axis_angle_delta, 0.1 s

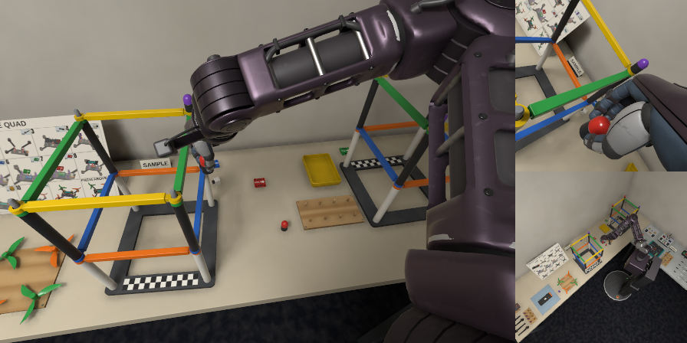R 458 -73 1160, 0 0 -100, 99 13 0, 14, tips 13 24 104, 20 51 105, 5 52 105, -9 36 47, -18 35 43. Base. Head -23 47. Camera 125 -34 1481, 63 -26 -73, -39 -92 0

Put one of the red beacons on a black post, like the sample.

position: -2.7 4.2 3.0; rotation: 0.01 0.01 1.00 5.0; gripper: 0.0; thumb: 0.1 1.7 -0.5; index: -0.2 -0.9 -0.3; middle: 0.0 -0.9 -0.4; ring: 0.0 0.0 0.0; little: 0.1 -0.1 0.1
base: 0.0 0.0 0.0
head: 0.0 0.1
